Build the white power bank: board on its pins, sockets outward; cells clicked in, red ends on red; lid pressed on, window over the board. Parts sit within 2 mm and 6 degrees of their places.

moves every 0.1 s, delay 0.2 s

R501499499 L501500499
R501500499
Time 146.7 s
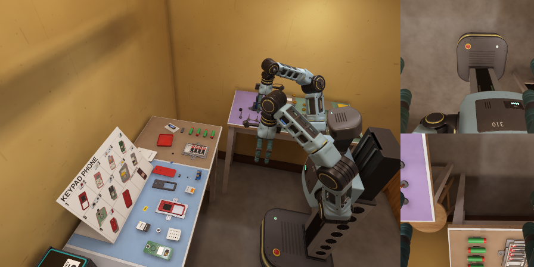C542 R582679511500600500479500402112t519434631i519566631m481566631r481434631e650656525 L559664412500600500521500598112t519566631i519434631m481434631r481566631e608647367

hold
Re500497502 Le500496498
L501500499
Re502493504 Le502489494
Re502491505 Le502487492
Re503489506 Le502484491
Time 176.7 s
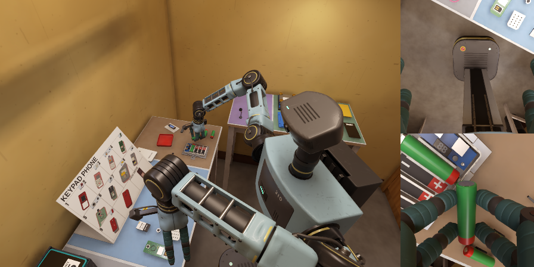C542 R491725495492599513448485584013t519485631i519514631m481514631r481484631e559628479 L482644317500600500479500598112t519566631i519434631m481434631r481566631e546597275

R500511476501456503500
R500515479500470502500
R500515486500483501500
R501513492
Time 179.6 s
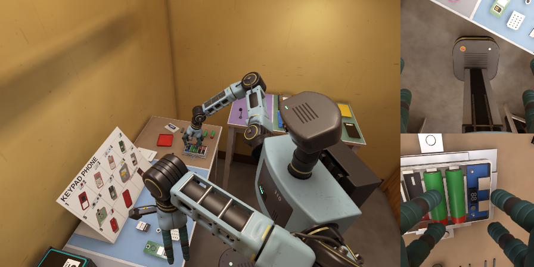C542 R485727487481598506407480530046t519468632i519529631m481529632r481468632e560631480 L481644317500600500479500598112t519566631i519434631m481434631r481566631e546598276

R513496524497563497500
R513498523496565497500
R514498522496566498500
R515499521496566499500
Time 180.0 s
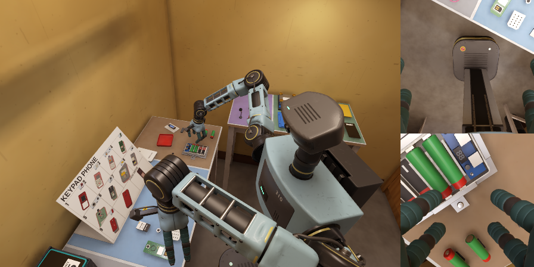C542 R490723495489599513438483576043t519470631i519529631m481529632r481470632e560628479 L482644317500600500479500598112t519566631i519434631m481434631r481566631e546597276

R514500520496566500500
R513501520496566501500
R513502521496567501500e495506502
R513502521497567502500e496506502
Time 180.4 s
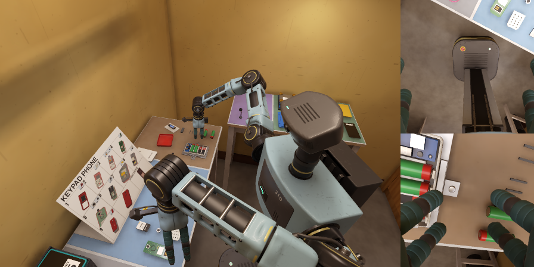C542 R495723502500599511506489599043t519470631i519529631m481529632r481470632e557628479 L482644317500600500479500598112t519566631i519434631m481434631r481566631e546597275

R514503521497566503500
R514503520498566503500
R514504520499565504500
R514504520499561504500
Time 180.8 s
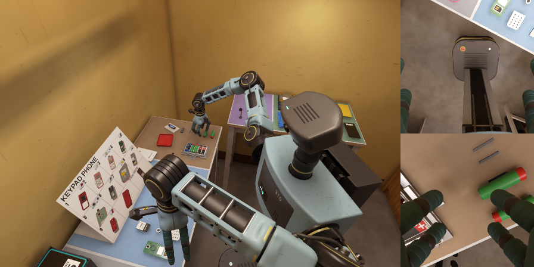C542 R499724510505600503579494561043t519470631i519529631m481529632r481470632e556630480 L482644317500600500479500598112t519566631i519434631m481434631r481566631e546598275

R513505519500555504500
R511506516500541503500
R509507512501528501500
hold
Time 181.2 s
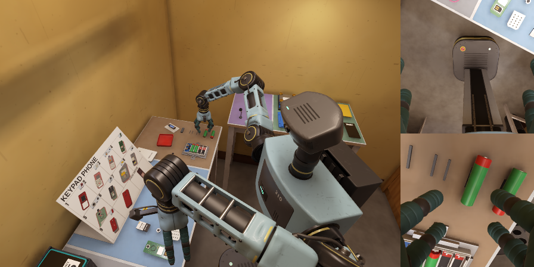C542 R503726516502600500600498504043t519470631i519529631m481529632r481470632e555630480 L482644317500600500479500598112t519566631i519434631m481434631r481566631e546598275

R503502503501506500500
R502500500
hold
hold
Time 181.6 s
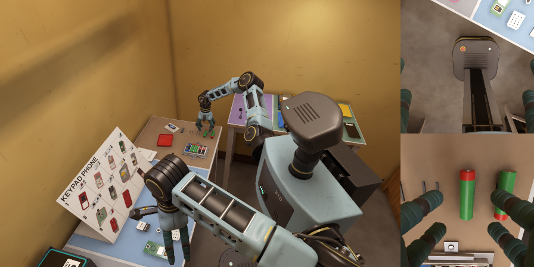C542 R504728519501600500598499479043t519470631i519529631m481529632r481470632e555630480 L482644317500600500479500598112t519566631i519434631m481434631r481566631e546598275

R502510500500501501500t500505500i500495499m500494499r500506499
R501520501500503501500i500495499
R501526501i500495500m500494500
R501524500t500505500i500496500m500495500r500505500
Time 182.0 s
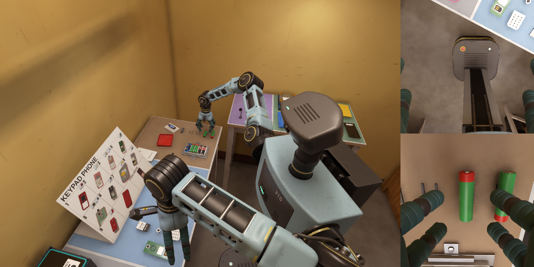C542 R505729519500600500598500478039t519473631i519528631m481527631r481472631e555631480 L482644317500600500479500598112t519566631i519434631m481434631r481566631e546598275

R501517500t500505500i500496500m500496500r500504500
R501510499i500496500m500495500r500504500
R501505499t500505500i500496500m500495500r500505500
Rt500505500i500496500m500495500
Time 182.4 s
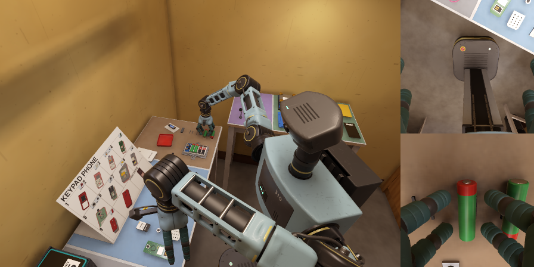C542 R504738520500600500597500476027t519479631i519522631m481521631r481478631e552635481 L482644317500600500479500598112t519566631i519434631m481434631r481566631e546598275

Ri500496500m500495500r500504500
Rt500505500i500496500m500495500r500504500
Rt500505500i500496500m500495500r500504500
Rt500499500i500496500m500500499r500504500
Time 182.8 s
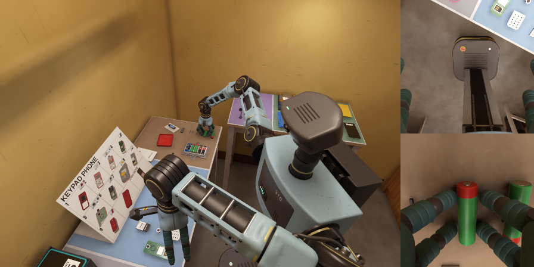C542 R505738520500600500597500476018t519484631i519518631m481516631r481483631e551636481 L482644317500600500479500598112t519566631i519434631m481434631r481566631e546598275

Rt500501500i500499500m500498499r500501500
R501498499t500504498i500495498m500493497r500506498
R501492497500500501500t500509497i500491496m500487496r500510496
R500484494t500510496i500488495m500485494r500513494
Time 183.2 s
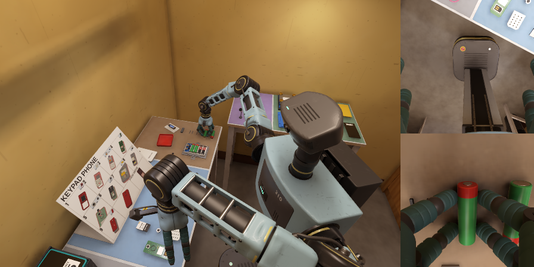C542 R505738520500600500597500476016t519485631i519516631m481516631r481484631e551636481 L482644317500600500479500598112t519566631i519434631m481434631r481566631e546598275

R498474481501500503500m500486495r500513495
R494468465501500505500t500508497m500487495e521472491
R490469447502500509500i500488496
R487476434502500512500
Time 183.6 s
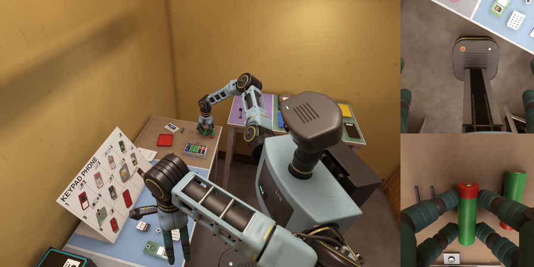C542 R504732515497600501597503476014t519486631i519516630m481514631r481485631e555629480 L482644317500600500479500598112t519566631i519434631m481434631r481566631e546598275

R486488427502500512500
R486499427502500512500
R488510438501500509500
R492517453500500506500
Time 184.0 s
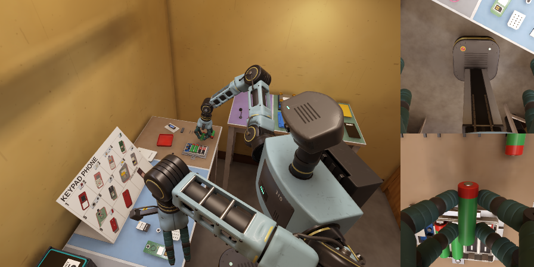C542 R500726497486599504596514477014t519486631i519516631m481514631r481485631e560620476 L482644317500600500479500598112t519566631i519434631m481434631r481566631e546597275

R496518471
R499515485499500502500
R501509494
hold
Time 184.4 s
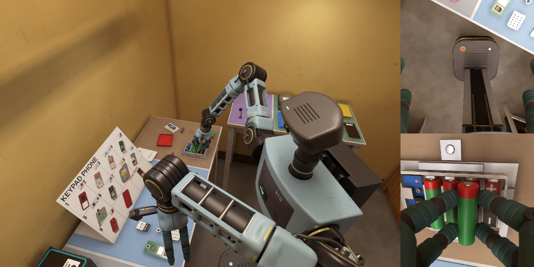C542 R496731482480598506595521477014t519486631i519516631m481514631r481485631e554616473 L482644317500600500479500598112t519566631i519434631m481434631r481566631e546597276

hold
hold
hold
hold
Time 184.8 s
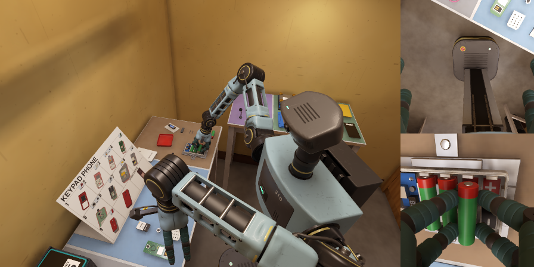C542 R496733482479598505595521477014t519486631i519516631m481514631r481485631e552616473 L482644317500600500479500598112t519566631i519434631m481434631r481566631e546597275

R500499500500498500500
R500499500501496500500
R500499500
hold
hold
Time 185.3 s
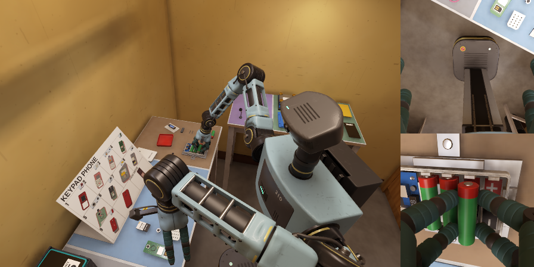C542 R496733482479598505595521479014t519486631i519516631m481514631r481485631e552617474 L482644317500600500479500598112t519566631i519434631m481434631r481566631e546597276

Rt500506498i500491497m500490497r500510497
R501498499t500502499i500497499m500497499r500503499
Rt500499500i500501500m500501500r500499500
R500496500t500497500i500503500m500503500r500497500
R496490501500501500500t500495500i500505500m500505500r500495500
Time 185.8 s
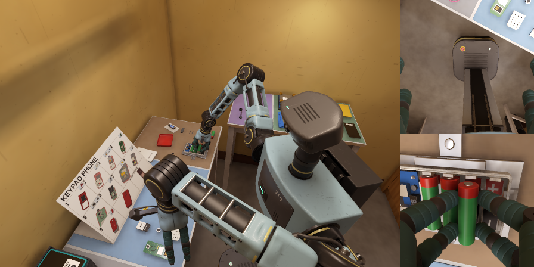C542 R496733482479598505596521480015t519485631i519516631m481515631r481484631e552617473 L482644317500600500479500598112t519566631i519434631m481434631r481566631e546597275

R490483502499503500500t500485500i500514500m500515500r500486500
R483482504t500488500i500511500m500512500r500489500
R480487505
R484498504500501500500
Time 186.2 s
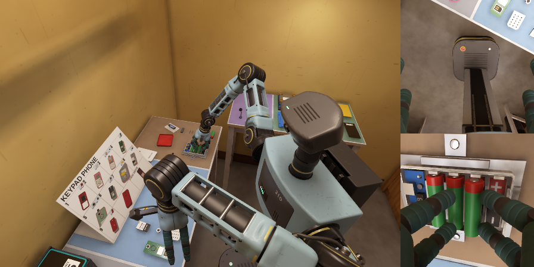C542 R495730482479598505595521479026t519480631i519521631m481520631r481479631e553616473 L482644317500600500479500598112t519566631i519434631m481434631r481566631e546597275

R491508502
R497516500
R500520499
R501519499
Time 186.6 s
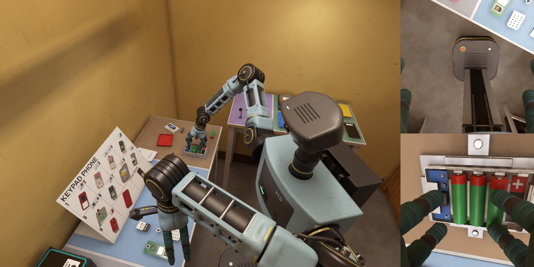C542 R489729484480598505595521477042t519471631i519529631m481529631r481471631e552618475 L482644317500600500479500598112t519566631i519434631m481434631r481566631e546597276

R503513499i500506502m500506501
R504498499i500510503m500510502
R507486500i500512503m500513503
R512476507500500500500i500514503m500515503
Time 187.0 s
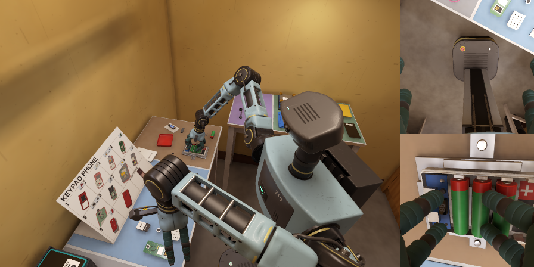C542 R488733484480598505595521477034t519471631i519521629m481520629r481471631e549621476 L482644317500600500479500598112t519566631i519434631m481434631r481566631e546597276

R520471517500500499500i500513502m500513502
R530475532499499496500i500506501m500506501
R539484545498498493500i500498499m500498499
R545494553497497489500i500495499m500495499
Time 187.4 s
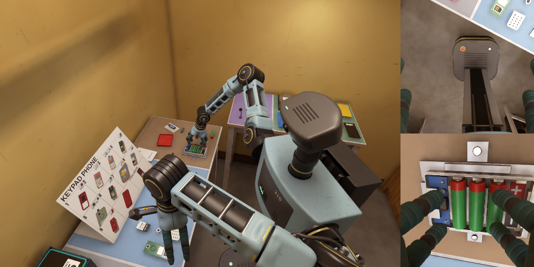C542 R491727486480598505595520477045t519471631i519532632m481533632r481471631e554617474 L482644317500600500479500598112t519566631i519434631m481434631r481566631e546597275

R547501556497497488500
R544506552498497488500
R539509545499497490500
R530510533499498492500
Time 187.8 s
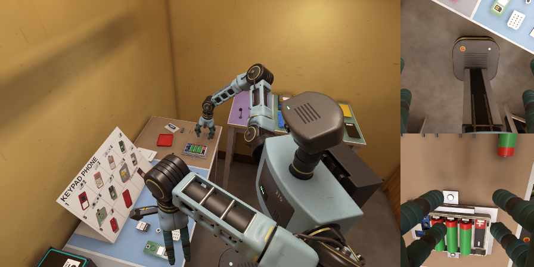C542 R504724502490599502597511479043t519471631i519530631m481531631r481471631e562619475 L482644317500600500479500598112t519566631i519434631m481434631r481566631e546597276

R521510522
R512507512
R506504505501499499500
hold
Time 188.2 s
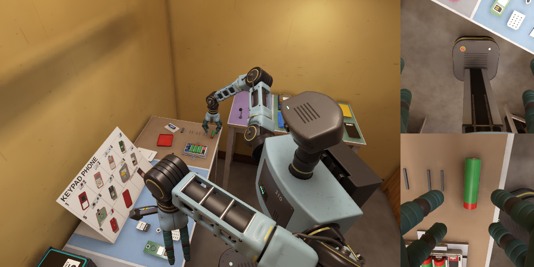C542 R515727514499600499598501482042t519471631i519529631m481530631r481471631e562624477 L482644317500600500479500598112t519566631i519434631m481434631r481566631e546597275

hold
hold
R500509502500504500500t500504500i500495500m500495500r500505500e497509504
R500519503500507500500
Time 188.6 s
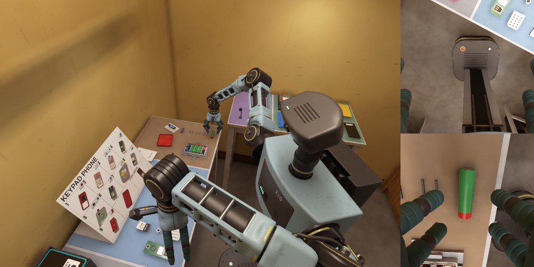C542 R516728516500600500598500483042t519471631i519529631m481530631r481471631e562625477 L482644317500600500479500598112t519566631i519434631m481434631r481566631e546597275

R500525503t500504500i500495500m500495500r500505500
R501523501t500504500i500495500m500495500r500505500
R501517500t500504500i500495500m500495500r500505500
R501510499t500504500i500495500m500495500r500505500
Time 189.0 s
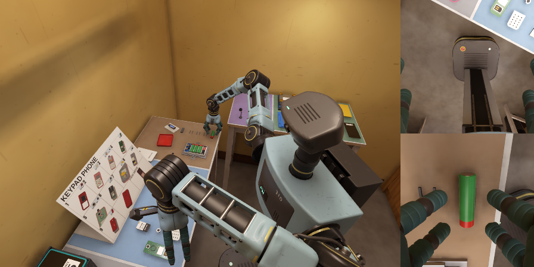C542 R516733517500600500597500477035t519475631i519525631m481526631r481475631e560628479 L482644317500600500479500598112t519566631i519434631m481434631r481566631e546597275

Rt500504500i500495500m500495500r500505500
Rt500504500i500495500m500495500r500505500
Rt500504500i500495500m500495500r500505500
R501500500t500504500i500495500m500495500r500505500
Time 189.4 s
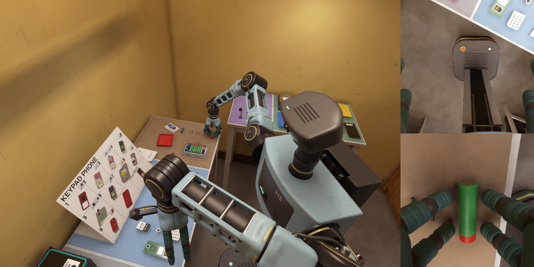C542 R516738517500600500597500477024t519480631i519519631m481520631r481481631e558630480 L482644317500600500479500598112t519566631i519434631m481434631r481566631e546597275

Rt500504500i500495500m500495500r500505500
Rt500504500i500499500m500499500r500501500
Rt500499500i500498499m500498499r500502499
R501499499t500503499i500493497m500493497r500507497
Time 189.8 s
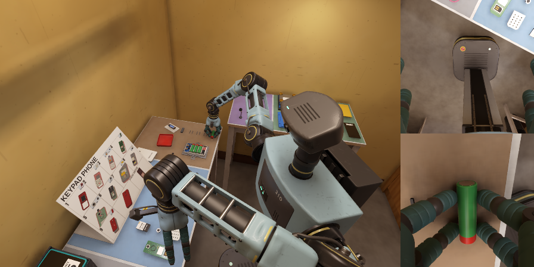C542 R516738517500600500597500477016t519484631i519516631m481516631r481485631e558631480 L482644317500600500479500598112t519566631i519434631m481434631r481566631e546597275

R500493498501499500500t500506497i500487495m500488495r500512495
R499486496501496500500t500508497i500486495m500486495r500514495
R498480491500484500500
R496477486500471499500
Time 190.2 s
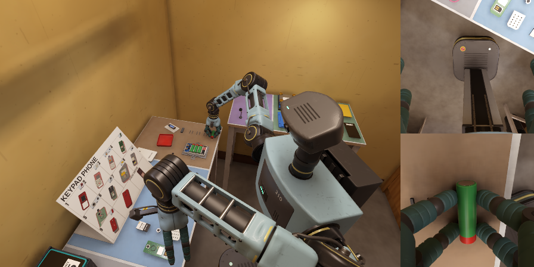C542 R516738517500600500597500477014t519484631i519515631m481515631r481485631e558630480 L482644317500600500479500598112t519566631i519434631m481434631r481566631e546597276

R494479481500457498500
R493482478500447497500
R492486477500442497500
R492489477501439497500e509498498
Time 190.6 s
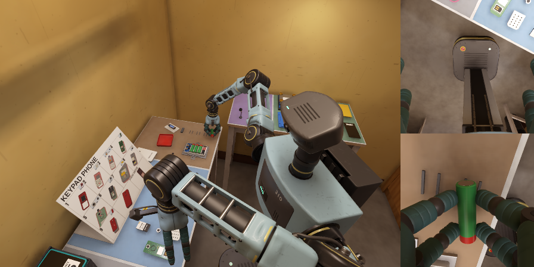C542 R514731513501600501600499503013t519485630i519514631m481515631r481486631e561626478 L482644317500600500479500598112t519566631i519434631m481434631r481566631e546597275

R492491478501439498500e509500499
R492492477502438498500e509500499
R493494477502438498500
R493495477503438499500
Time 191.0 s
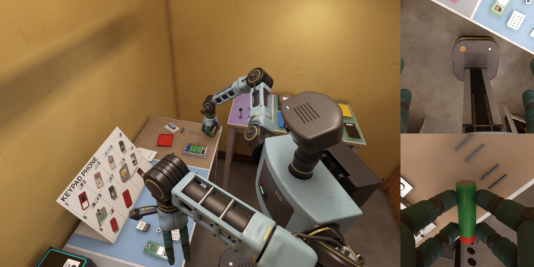C542 R511727505503600504570495571013t519485630i519514631m481515631r481486631e565625477 L482644317500600500479500598112t519566631i519434631m481434631r481566631e546597275

R492496477503438499500
R492497477503438500500
R493498477503439500500
R493499477502439501500e509502499
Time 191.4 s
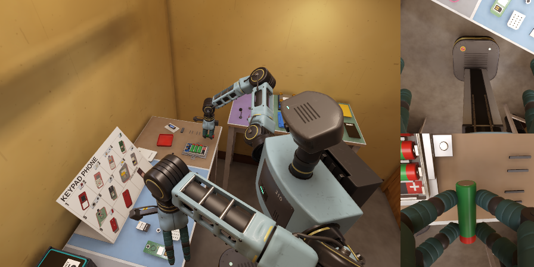C542 R508726498500600509507491599013t519485630i519514631m481515631r481486631e567624476 L482644317500600500479500598112t519566631i519434631m481434631r481566631e546597275

R493500476502439501500e509505500
R492502476502439502500
R492504476502440502500
R492506476502444502500
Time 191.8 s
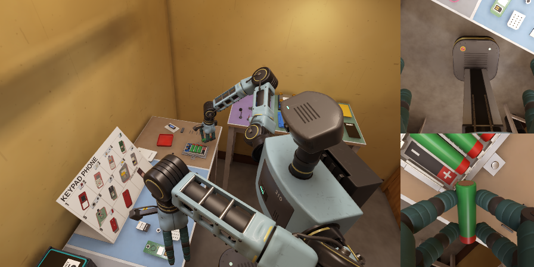C542 R505726491493599509441488580013t519485630i519514631m481515631r481486631e570624476 L482644317500600500479500598112t519566631i519434631m481434631r481566631e546597275

R492511477501456502500
R494515480500470502500
R496516486500483501500
R499513493
